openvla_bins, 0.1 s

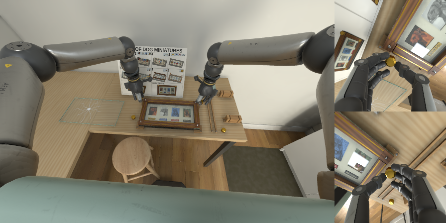R 206 -58 736, 1 57 82, 78 -52 35, 17, tips 0 -17 145, 23 11 146, 0 17 147, -23 7 145. L -167 -81 752, 0 56 83, 35 78 -52, 18, tips 0 18 144, 23 -11 146, 0 -17 147, -23 -6 145. Base. Head 4 54. Camera 645, 0 -58 -82

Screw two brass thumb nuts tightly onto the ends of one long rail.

128 129 129 129 122 119 4 128 128 128 128 128 128 128 128 128 128 128 128 128 129 129 129 124 123 6 128 128 128 128 128 128 128 128 128 128 128 128 128 128 128 128 128
